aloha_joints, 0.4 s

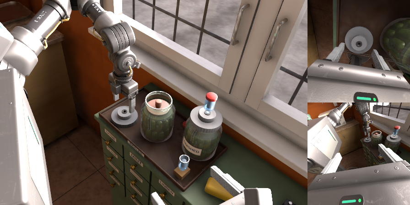R joints 69 68 -26 124 -53 51 -88, 379 -227 383, -7 94 -32, 100 7 0, 110. L joints 118 44 -122 127 -69 9 11, 428 304 92, 0 0 -100, 37 -93 0, 80. Torso joints 735. Camera 214 -415 803, 31 66 -69, 92 -39 5
[2.057, 0.773, -2.136, 2.220, -1.200, 0.150, 0.190, 0.73, 1.201, 1.181, -0.454, 2.160, -0.927, 0.882, -1.535, 1.00, 0.735]

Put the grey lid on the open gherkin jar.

[1.945, 0.765, -2.154, 2.194, -1.162, 0.040, 0.171, 0.73, 1.200, 1.182, -0.453, 2.161, -0.926, 0.883, -1.534, 1.00, 0.735]
